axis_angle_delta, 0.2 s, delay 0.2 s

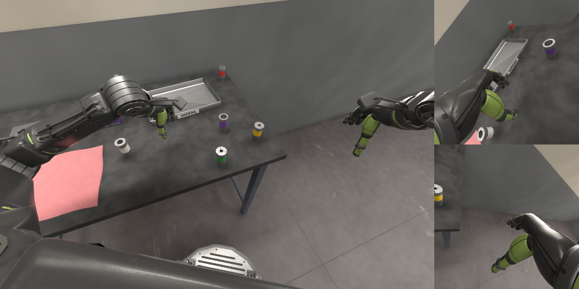R 472 -309 177, 1 -1 -100, 100 -9 1, 96, tips 15 -12 123, 21 106 124, 4 106 125, -13 107 122, -28 104 102. L 459 240 133, 1 1 -100, -99 -11 -1, 63, tips 15 -8 124, 23 -86 125, 6 -86 125, -10 -40 66, -21 -39 60. Base. Head 10 52. Camera 96 12 542, 61 10 -79, 17 -99 0

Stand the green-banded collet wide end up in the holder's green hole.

right position: 0.0 0.0 0.0; rotation: -0.98 -0.19 0.08 0.1
left position: -1.4 -9.5 -0.2; rotation: -0.04 0.00 -1.00 10.1; gripper: 6.4; thumb: 0.0 0.0 0.0; index: 0.0 0.0 0.0; middle: 0.0 0.0 0.0; ring: 0.0 0.0 0.0; little: 0.0 0.0 0.0
base: 0.0 0.0 0.0
